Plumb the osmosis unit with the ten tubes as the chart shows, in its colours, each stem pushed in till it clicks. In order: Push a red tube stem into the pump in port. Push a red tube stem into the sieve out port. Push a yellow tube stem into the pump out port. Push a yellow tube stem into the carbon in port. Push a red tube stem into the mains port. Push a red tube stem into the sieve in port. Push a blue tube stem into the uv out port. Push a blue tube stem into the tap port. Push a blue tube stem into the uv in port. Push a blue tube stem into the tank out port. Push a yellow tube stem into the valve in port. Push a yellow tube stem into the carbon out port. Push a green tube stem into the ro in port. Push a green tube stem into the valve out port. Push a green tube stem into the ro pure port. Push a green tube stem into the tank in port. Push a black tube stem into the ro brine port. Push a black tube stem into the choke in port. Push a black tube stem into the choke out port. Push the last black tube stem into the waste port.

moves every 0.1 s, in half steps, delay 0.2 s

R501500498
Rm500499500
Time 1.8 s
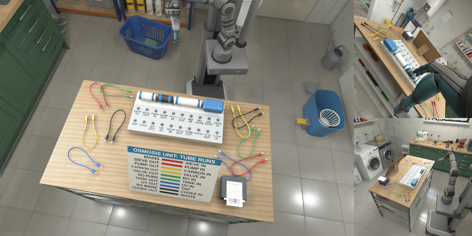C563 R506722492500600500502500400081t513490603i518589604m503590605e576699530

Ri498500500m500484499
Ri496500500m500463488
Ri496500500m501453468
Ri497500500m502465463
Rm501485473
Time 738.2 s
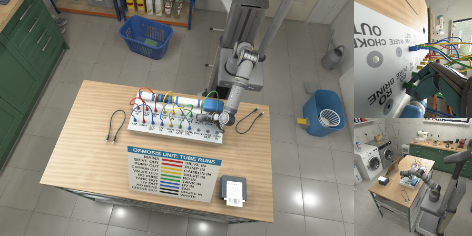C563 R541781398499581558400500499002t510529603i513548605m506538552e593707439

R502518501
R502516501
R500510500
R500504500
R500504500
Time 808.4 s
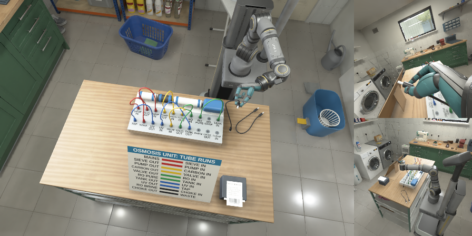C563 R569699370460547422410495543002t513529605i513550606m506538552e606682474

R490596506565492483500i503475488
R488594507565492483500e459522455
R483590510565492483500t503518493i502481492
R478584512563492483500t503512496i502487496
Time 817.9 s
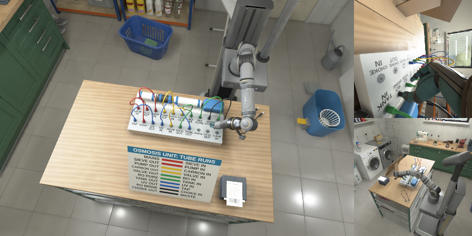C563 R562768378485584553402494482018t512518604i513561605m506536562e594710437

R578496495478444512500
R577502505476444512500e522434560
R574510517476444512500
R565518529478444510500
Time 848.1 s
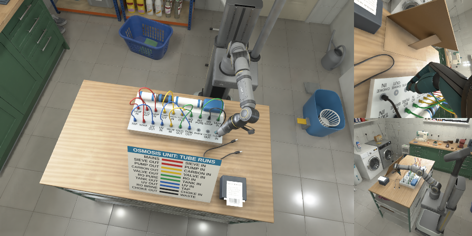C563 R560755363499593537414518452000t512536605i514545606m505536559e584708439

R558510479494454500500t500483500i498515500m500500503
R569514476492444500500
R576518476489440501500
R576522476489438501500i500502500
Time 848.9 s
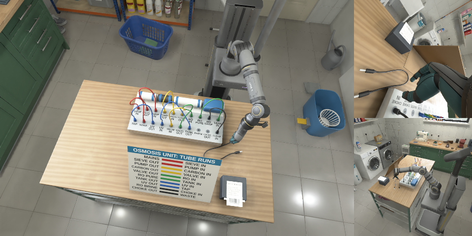C563 R581760355480595522455510412018t512518605i513561606m505536562e587699446

R554562484492438500500
R545564488492442500500e480506496
R536562489492448500500e479510494
R529554492492456500500e481512493
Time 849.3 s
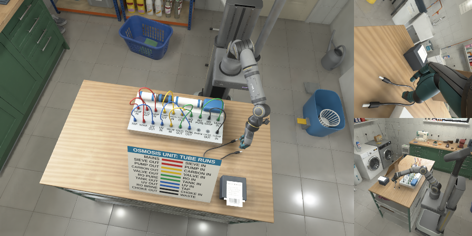C563 R591770352473596507491505401018t512518605i513561606m505536562e585698447

R523544494494464500500
R513526498496476499500
R504514499
Rt501501500
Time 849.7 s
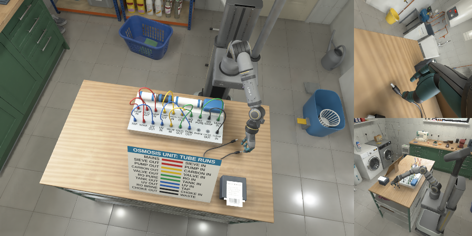C563 R596780350472596496517501401018t512518605i513561606m505536562e583700445

hold
hold
R484514498
R473532494
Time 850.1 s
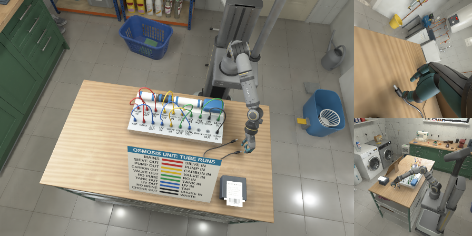C563 R597781350473596495520500402017t513519605i513561606m505536562e582700445

R465548492
R473550492
R480546496
R490540499
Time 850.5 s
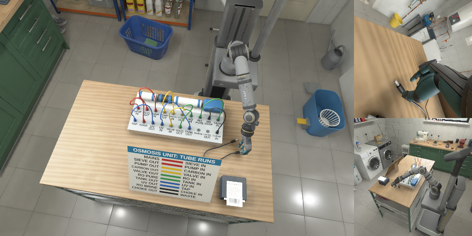C563 R592788348473596495520500402017t513519605i513561606m505536562e581703443

R494528500
R498520499
hold
hold
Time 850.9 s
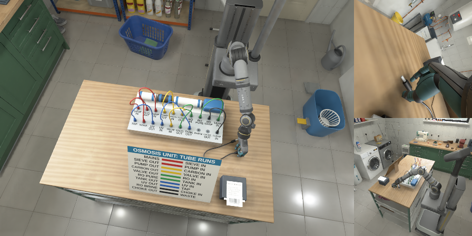C563 R591794348473596495520500402017t513519605i513561606m505536562e582706441

hold
Rt500505500i500494500
hold
Rt500506500i500493500
Rt500505500i501492500
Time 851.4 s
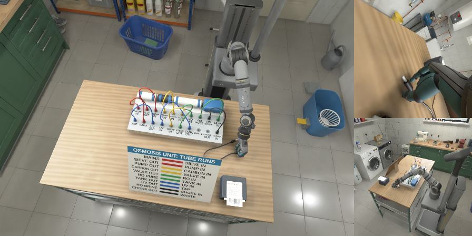C563 R591794348473596494520500402014t513521605i512559606m505536562e582706441

R498502501500500500500t500505500i501491499
Rt500505500i501490499
Rt500505500i501491499
Rt500501499i500497499
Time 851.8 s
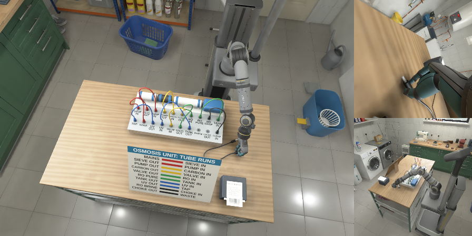C563 R591794348473596494520499402004t513527605i513551606m505536562e582706441

Rt501510497i502490496m500500499
Rt502518493i503482492m500500497
Rt503524490i505477489
Ri504478490m500500497
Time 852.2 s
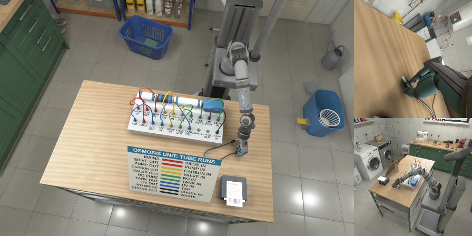C563 R591794348473596494520500402002t512528605i513549605m505536561e582706441

Rm500500497
hold
Rm500500497
hold
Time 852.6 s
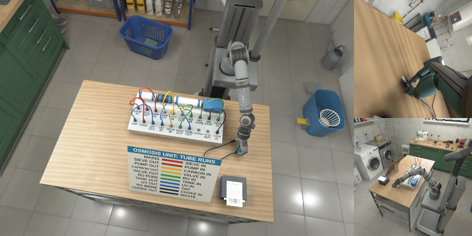C563 R591794348473596494520500402001t513529604i514549605m505537557e582706441

hold
R510500503501504498500m500500498
R521498506501510498500
R539498509501522496500
R549496510500532494500t503519492i503480491m500501499
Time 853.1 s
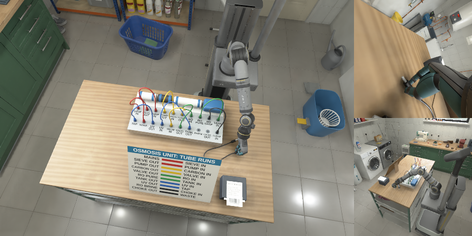C563 R592794348473596494519500402001t513529604i514549606m505537555e583705441

R557496510500542492500t502512496i501487495m500501499
R558496508500546492500t502510497i501489496m500501499
R557496506498548491500
R553498503499550489500
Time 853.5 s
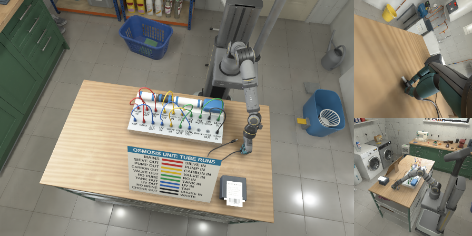C563 R600793350476597500499499400003t513528604i513549605m505538553e592705440

R546498499497554489500i502490497e537526481
R543500494497558489500
R540502493494558490500
R538502492496556491500
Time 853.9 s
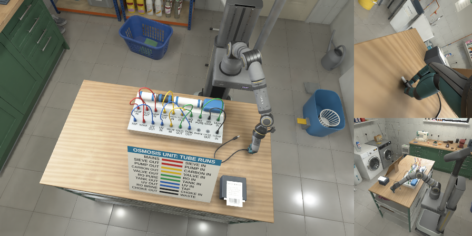C563 R610793351484599505468500405003t513528604i514549606m505538553e599708437

R533504493496548493500
R527506493497536495500
R516506496497522497500
Rt503513496i501487495
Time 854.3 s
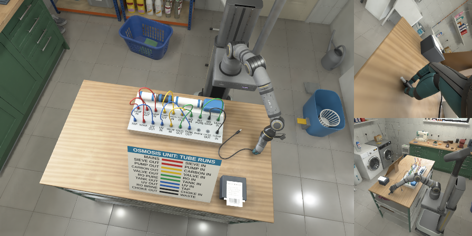C563 R617794349491599507439500421003t512528604i514549606m505538553e606715434

Rt504515495i502485494
Rt504517494i503482493
Rt504520492i504481491
Rt504522491i504479490
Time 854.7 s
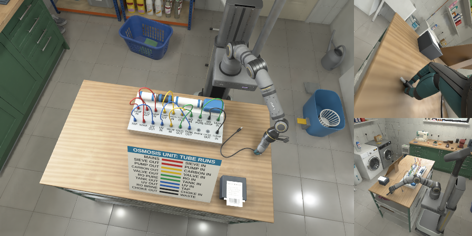C563 R618794349492599506433499426003t512528604i513549606m505538553e607717433

Rt504523491i504478490
hold
hold
hold
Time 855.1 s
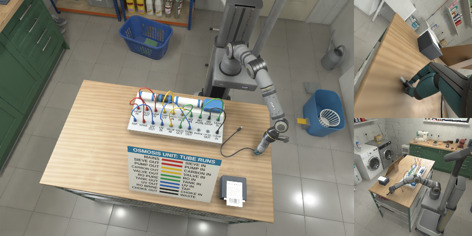C563 R618794349492599506433499426002t512529604i514549605m505538553e607717433

hold
Rt504521491
Rt502510497i501489496
Rt500499500i500501500
hold
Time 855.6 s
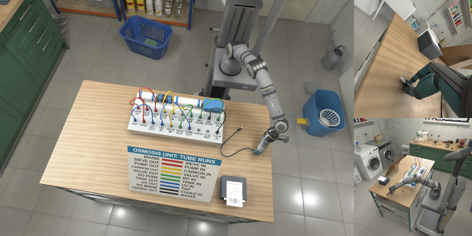C563 R618794349492599506433499426002t513529604i514549606m505538553e607717433

Rt500499500i500502500
Rt501499500i500503500
Rt501497500i500504500
Rt501491500i499511500m500500503
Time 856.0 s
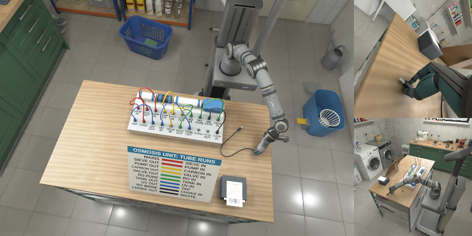C563 R618794349492599506433499426005t512526605i514550605m505538553e607717433

Rt501489500i499513500m500499506
Rt502489500i499512500m500499503
Rt501491500i499508500m500499506
hold
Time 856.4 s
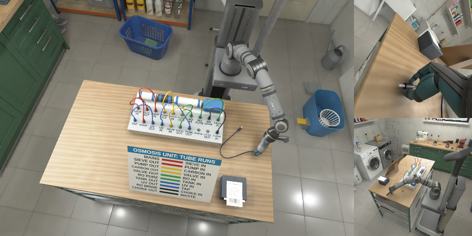C563 R618794349492600506433500426016t512520604i513560605m505537557e607717433

Rt500502500i500499500m500500504
Rt501512499i501490499m500500501
Rt501521496i502482496m500500498
Rt502524493i502479494m500500497
